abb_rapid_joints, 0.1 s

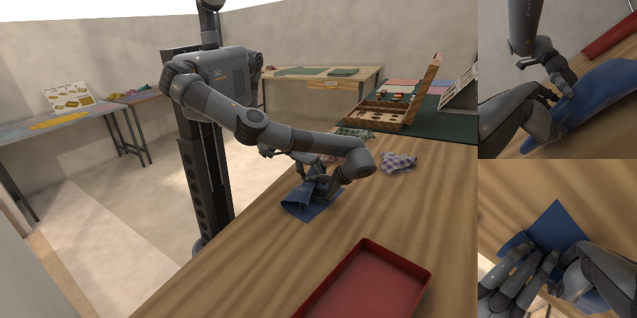R joints 63 7 -68 41 92 -104 42, 456 -6 843, -98 -3 -21, 21 1 -98, 14, tips 17 26 124, 24 56 125, 6 57 125, -13 57 121. L joints -17 12 -45 110 -48 -50 58, 450 44 835, 34 -2 -94, -94 1 -34, 33, tips 16 -27 123, 28 -96 126, 6 -56 126, -15 -72 121. Torso joints 706. Base. Camera 749 -716 1379, -58 66 -47, 78 61 -11
T_ROB_R: MoveAbsJ [62.6,7.2,-68.0,40.7,92.3,-103.8,42.1], vmax, fine, tool0;
T_ROB_R: g_MoveTo 13.6;
T_ROB_R: Set_thumb [16.8,26.4,123.7];
T_ROB_R: Set_index [24.3,55.8,125.2];
T_ROB_R: Set_middle [5.6,57.3,125.3];
T_ROB_R: Set_ring [-13.5,56.9,120.5];
T_ROB_L: MoveAbsJ [-16.5,12.0,-45.3,109.7,-47.5,-49.8,58.3], vmax, fine, tool0;
T_ROB_L: g_MoveTo 32.7;
T_ROB_L: Set_thumb [16.1,-26.9,123.0];
T_ROB_L: Set_index [28.0,-96.1,126.4];
T_ROB_L: Set_middle [5.6,-56.2,126.2];
T_ROB_L: Set_ring [-14.8,-71.8,120.6];
Set_torso [705.9];
Set_base [0.0,0.0,0.0];

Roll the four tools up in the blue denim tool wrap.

T_ROB_R: MoveAbsJ [62.5,7.3,-68.1,41.0,92.3,-103.8,42.1], vmax, fine, tool0;
T_ROB_R: g_MoveTo 0.4;
T_ROB_R: Set_thumb [18.6,45.4,118.6];
T_ROB_R: Set_index [23.4,45.5,121.4];
T_ROB_R: Set_middle [5.6,50.7,122.2];
T_ROB_R: Set_ring [-13.6,55.6,120.1];
T_ROB_L: MoveAbsJ [-16.4,11.9,-45.3,109.5,-47.5,-49.9,58.3], vmax, fine, tool0;
T_ROB_L: g_MoveTo 18.1;
T_ROB_L: Set_thumb [17.0,-32.9,122.0];
T_ROB_L: Set_index [28.4,-96.1,126.4];
T_ROB_L: Set_middle [5.6,-54.2,124.2];
T_ROB_L: Set_ring [-14.8,-74.8,121.6];
